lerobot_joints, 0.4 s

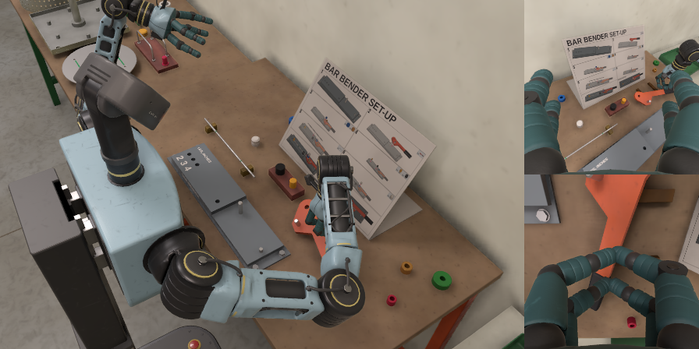R joints 66 29 -70 95 69 -98 58, 482 -94 97, 1 1 -100, 100 4 1, 0, tips 19 -2 122, 19 6 127, -19 3 125, -19 -6 126. L joints 3 56 58 122 -73 91 -93, 388 369 437, 74 -57 -36, -55 -82 16, 112, tips 19 66 131, 19 -66 131, -19 -66 131, -19 66 131. Torso joints 767. Base. Camera -56 -689 1145, 35 59 -73, 86 -51 0
{"right_j1.pos": 65.8, "right_j2.pos": 29.0, "right_j3.pos": -69.9, "right_j4.pos": 94.6, "right_j5.pos": 69.0, "right_j6.pos": -98.3, "right_j7.pos": 58.2, "right_grip.pos": 0, "right_thumb_x.pos": 18.6, "right_thumb_y.pos": -1.9, "right_thumb_z.pos": 122.3, "right_index_x.pos": 18.6, "right_index_y.pos": 6.4, "right_index_z.pos": 126.9, "right_middle_x.pos": -18.6, "right_middle_y.pos": 3.2, "right_middle_z.pos": 124.7, "right_ring_x.pos": -18.6, "right_ring_y.pos": -5.8, "right_ring_z.pos": 126.4, "left_j1.pos": 3.2, "left_j2.pos": 55.5, "left_j3.pos": 58.0, "left_j4.pos": 122.2, "left_j5.pos": -72.9, "left_j6.pos": 90.8, "left_j7.pos": -92.6, "left_grip.pos": 100, "left_thumb_x.pos": 18.6, "left_thumb_y.pos": 66.1, "left_thumb_z.pos": 131.0, "left_index_x.pos": 18.6, "left_index_y.pos": -66.1, "left_index_z.pos": 131.0, "left_middle_x.pos": -18.6, "left_middle_y.pos": -66.1, "left_middle_z.pos": 131.0, "left_ring_x.pos": -18.6, "left_ring_y.pos": 66.2, "left_ring_z.pos": 131.0, "t1.pos": 767.3, "forward.pos": 0.0, "left.pos": 0.0, "turn_left.pos": 0.0}

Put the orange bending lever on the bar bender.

{"right_j1.pos": 65.1, "right_j2.pos": 29.3, "right_j3.pos": -69.6, "right_j4.pos": 98.6, "right_j5.pos": 69.8, "right_j6.pos": -99.5, "right_j7.pos": 61.6, "right_grip.pos": 3, "right_thumb_x.pos": 18.6, "right_thumb_y.pos": -11.8, "right_thumb_z.pos": 131.5, "right_index_x.pos": 18.6, "right_index_y.pos": 9.3, "right_index_z.pos": 131.1, "right_middle_x.pos": -18.6, "right_middle_y.pos": 10.1, "right_middle_z.pos": 131.7, "right_ring_x.pos": -18.6, "right_ring_y.pos": -9.9, "right_ring_z.pos": 131.5, "left_j1.pos": 3.2, "left_j2.pos": 55.7, "left_j3.pos": 57.8, "left_j4.pos": 122.1, "left_j5.pos": -73.0, "left_j6.pos": 90.7, "left_j7.pos": -92.6, "left_grip.pos": 100, "left_thumb_x.pos": 18.6, "left_thumb_y.pos": 66.1, "left_thumb_z.pos": 131.0, "left_index_x.pos": 18.6, "left_index_y.pos": -66.2, "left_index_z.pos": 131.0, "left_middle_x.pos": -18.6, "left_middle_y.pos": -66.2, "left_middle_z.pos": 131.0, "left_ring_x.pos": -18.6, "left_ring_y.pos": 66.2, "left_ring_z.pos": 131.0, "t1.pos": 767.1, "forward.pos": 0.1, "left.pos": -0.1, "turn_left.pos": 0.0}
